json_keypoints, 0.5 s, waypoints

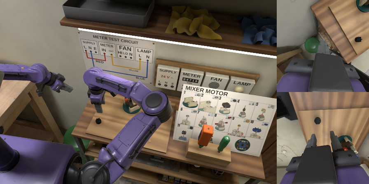R 469 -119 130, 0 -1 -100, 100 4 0, 46. L 559 84 127, 36 -40 -84, -75 -66 0, 0. Base. Camera -128 -403 947, 66 10 -74, 16 -99 0
{"right": {"points": [469.1, -117.9, 250.2, 436.5, -120.2, 130.1, 502.5, -117.5, 130.3]}, "left": {"points": [516.6, 132.0, 228.2, 551.7, 77.2, 126.9, 566.8, 90.4, 127.0]}, "base": [0.0, 0.0, 0.000]}

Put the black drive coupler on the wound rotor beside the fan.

{"right": {"points": [448.7, -94.9, 166.1, 416.3, -100.2, 46.1, 481.6, -89.9, 46.2]}, "left": {"points": [517.0, 131.6, 228.3, 552.1, 76.8, 127.0, 567.1, 90.0, 127.0]}}
